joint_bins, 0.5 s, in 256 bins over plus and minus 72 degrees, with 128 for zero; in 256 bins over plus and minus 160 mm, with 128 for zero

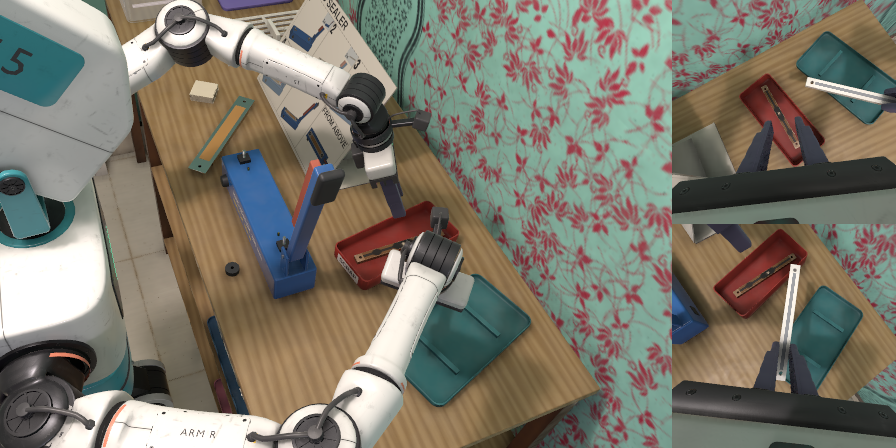R joints 105 33 -101 78 -76 68 -5, 609 -127 135, 25 28 -93, 75 -66 1, 17. L joints 114 14 -115 65 -72 65 29, 652 71 164, 36 -11 -93, -32 -95 -1, 38. Torso joints 302. Base. Camera 183 -594 1028, 30 57 -76, 93 -36 10

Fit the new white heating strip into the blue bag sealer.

124 122 135 128 142 138 79 0 123 145 142 145 136 132 68 75 127 128 128 128
